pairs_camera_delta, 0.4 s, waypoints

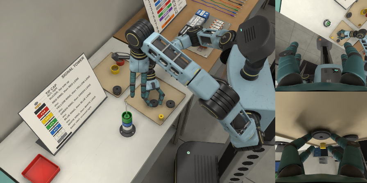R 92 61 1561, 18 95 26, 96 -23 16, 46, tips 18 -30 131, 19 32 131, -19 25 130, -19 -26 130. L 6 -43 1038, 0 59 81, 9 -81 58, 112, tips 19 66 131, 19 -66 131, -19 -66 131, -19 66 131. Base. Camera 1331, 0 -59 -81

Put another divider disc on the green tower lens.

R: position x=+0 y=-14 z=-20 rotation rx=-0.1 ry=+0.0 rz=+0.0 grip=-16 thumb thumb_x=+0 thumb_y=+6 thumb_z=+0 index index_x=+0 index_y=-8 index_z=-1 middle middle_x=+0 middle_y=-3 middle_z=+0 ring ring_x=+0 ring_y=+3 ring_z=+0 | L: position x=+0 y=+0 z=+0 | base forward=+0 left=+0 turn_left=+0.0
